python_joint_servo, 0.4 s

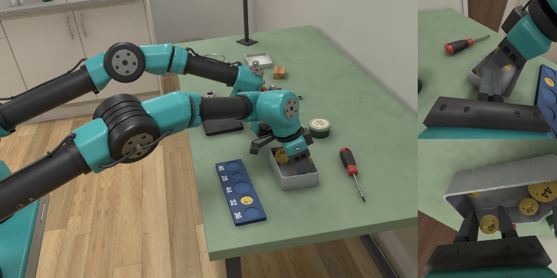R joints -19 76 44 -36 56 41, 880 -14 54, 32 -9 -94, 11 99 -6, 39. L joints 1 68 46 61 52 75, 876 88 71, 42 -84 -33, -89 -45 1, 0. Camera 515 -798 726, 13 82 -56, 97 -21 -9
right.servo_j([-0.330, 1.320, 0.763, -0.636, 0.972, 0.717])
right.gripper.move(0.039)
left.servo_j([0.025, 1.193, 0.808, 1.072, 0.902, 1.312])
left.gripper.move(0.000)

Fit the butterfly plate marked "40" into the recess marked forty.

right.servo_j([-0.365, 1.170, 0.923, -0.491, 0.969, 0.845])
right.gripper.move(0.037)
left.servo_j([0.025, 1.204, 0.806, 1.057, 0.897, 1.321])
